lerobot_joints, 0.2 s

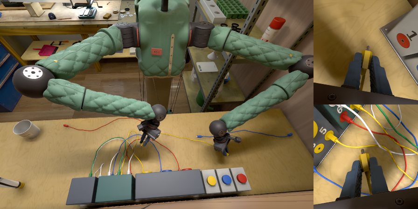R joints 104 32 -123 128 -120 90 -38, 645 -137 1130, 42 -40 -82, -67 -74 1, 15. L joints 98 53 -125 121 -133 81 -54, 702 349 1055, 39 42 -82, 73 -69 0, 15. Torso joints 890. Base. Camera 928 -90 1909, -57 4 -82, 5 100 2
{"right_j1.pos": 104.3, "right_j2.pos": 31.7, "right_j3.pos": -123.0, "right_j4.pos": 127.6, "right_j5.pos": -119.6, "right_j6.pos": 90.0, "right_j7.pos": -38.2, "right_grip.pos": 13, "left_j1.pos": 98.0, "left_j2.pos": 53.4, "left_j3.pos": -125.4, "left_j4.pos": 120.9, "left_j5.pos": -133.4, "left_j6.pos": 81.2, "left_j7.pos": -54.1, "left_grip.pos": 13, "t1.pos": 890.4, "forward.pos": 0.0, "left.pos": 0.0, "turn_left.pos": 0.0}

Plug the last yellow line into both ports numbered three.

{"right_j1.pos": 105.3, "right_j2.pos": 31.9, "right_j3.pos": -124.3, "right_j4.pos": 126.6, "right_j5.pos": -124.1, "right_j6.pos": 84.2, "right_j7.pos": -46.9, "right_grip.pos": 0, "left_j1.pos": 97.7, "left_j2.pos": 50.7, "left_j3.pos": -125.5, "left_j4.pos": 122.0, "left_j5.pos": -136.6, "left_j6.pos": 77.7, "left_j7.pos": -58.8, "left_grip.pos": 0, "t1.pos": 891.6, "forward.pos": 0.0, "left.pos": 0.0, "turn_left.pos": 0.0}
